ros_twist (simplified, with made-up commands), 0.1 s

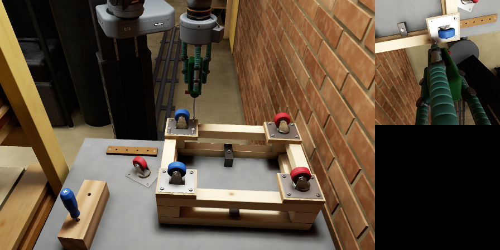R 563 76 312, 2 -2 -100, 11 -99 2, 48. Base. Camera 1233 -269 775, -69 33 -65, 42 91 1

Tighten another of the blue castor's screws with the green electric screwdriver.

twist: {linear: {x: 0.003, y: 0.001, z: -0.015}, angular: {x: 0.00, y: 0.00, z: 0.00}}
gripper: {position: 0.039}
cmd_vel: {linear: {x: 0.000, y: 0.000}, angular: {z: 0.00}}
